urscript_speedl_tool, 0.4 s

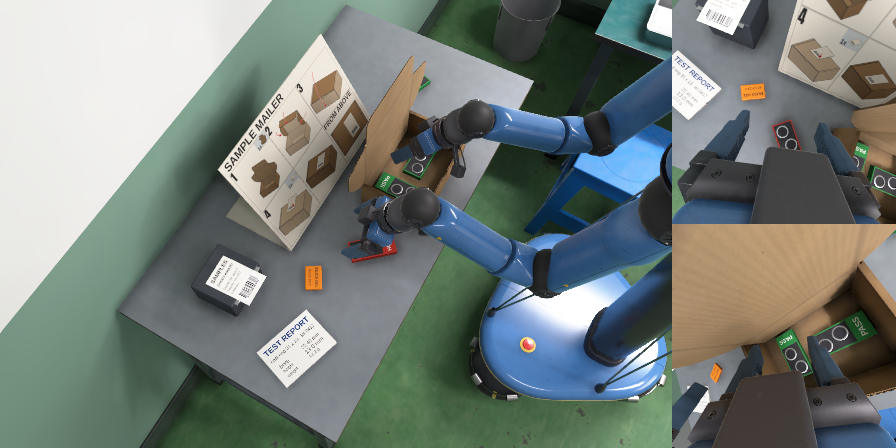R 128 1250 787, -56 81 17, 70 36 62, 65. L 3 1238 575, -55 82 16, 27 0 96, 94. Base. Camera 2180, -3 90 43, 100 3 0

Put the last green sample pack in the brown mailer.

speedl(in_tool([0.060, 0.134, -0.078, 0.23, -0.31, 1.31]), a=5) # right
rq_move(50) # right
speedl(in_tool([0.000, 0.000, 0.000, 0.00, 0.00, 0.00]), a=5) # left
rq_move(1) # left
set_base([0.000, 0.000, 0.000])
